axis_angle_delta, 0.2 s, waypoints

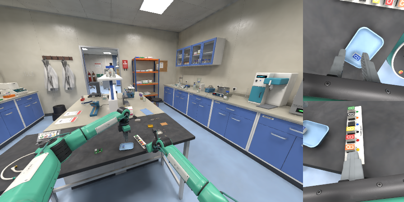R 691 332 21, 34 75 -57, 91 -42 -1, 0. L 649 482 68, 1 0 -100, -55 -83 -1, 31. Camera 140 41 553, 87 39 -29, 41 -91 0

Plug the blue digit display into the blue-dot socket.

right position: 0.1 -0.1 -0.4; rotation: -0.86 0.50 -0.08 0.5
left position: -2.2 0.3 -0.9; rotation: 0.01 0.01 -1.00 20.9
